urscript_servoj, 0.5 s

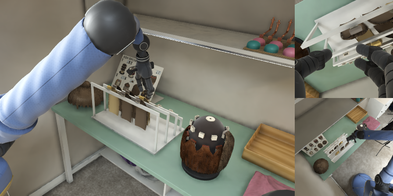R joints 10 133 -12 113 -62 28 86, 552 -689 334, 21 -10 -97, 85 52 13, 44, tips 0 -34 176, 15 32 178, -15 32 178. Torso joints 508. Base. Camera -482 -799 850, 88 9 -47, 12 -99 5
servoj([0.1777, 2.3251, -0.2019, 1.9730, -1.0754, 0.4952, 1.5008])
rq_move(181)
set_thumb([0.000, -0.034, 0.176])
set_index([0.015, 0.032, 0.178])
set_middle([-0.015, 0.032, 0.178])
set_torso([0.508])
set_base([0.000, 0.000, 0.0000])

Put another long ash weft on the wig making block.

servoj([0.1654, 2.3141, -0.1482, 2.0303, -1.0404, 0.4492, 1.4401])
set_base([0.000, 0.000, -0.0001])
